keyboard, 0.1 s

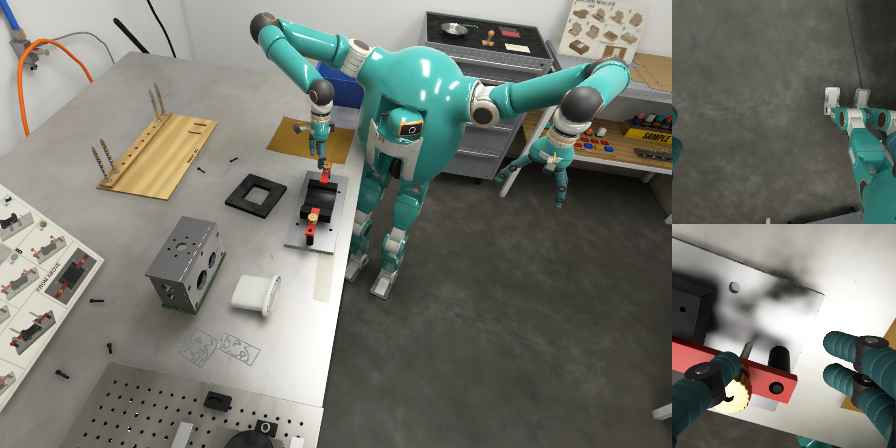R 1 800 996, 0 100 -1, -24 1 97, 52, tips 0 -37 146, 12 32 147, -12 33 147. L 530 611 689, 0 100 -1, -87 1 50, 126, tips 0 75 145, 12 -74 147, -12 -74 147. Base. Camera 1804, 6 75 66, 100 -8 0

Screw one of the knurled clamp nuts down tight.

R> d3 w5 q1 x5 thumb 0 0 -1
